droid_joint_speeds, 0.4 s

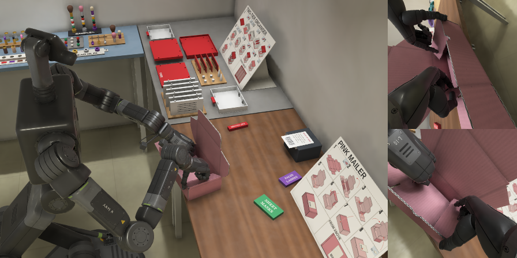R joints 39 27 -45 110 28 -84 28, 471 -93 864, -1 -6 -100, 92 38 -3, 68, tips 15 -8 123, 15 106 123, 6 44 74, -10 40 66, -22 39 60. L joints 35 31 -55 110 19 -61 -12, 485 81 826, 49 25 -83, -45 89 0, 0, tips 16 -36 107, 19 -50 108, 6 -46 62, -10 -43 56, -22 -42 51. Torso joints 304. Base. Camera 180 -1197 2088, 19 74 -65, 97 -24 1

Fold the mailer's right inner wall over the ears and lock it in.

[0.07, -0.06, -0.01, -0.11, 0.06, -0.15, 0.01, 0.32, 0.002, 0.003, 0.002, 0.000, 0.000, 0.000, 0.000, 0.000, 0.000, 0.000, 0.000, 0.000, 0.000, 0.000, 0.000, 0.00, 0.00, 0.00, 0.00, 0.00, 0.00, 0.00, 1.00, 0.000, 0.000, 0.000, 0.000, 0.000, 0.000, 0.000, 0.000, 0.000, 0.000, 0.000, 0.000, 0.000, 0.000, 0.000, 0.000, 0.000, 0.000, 0.000]
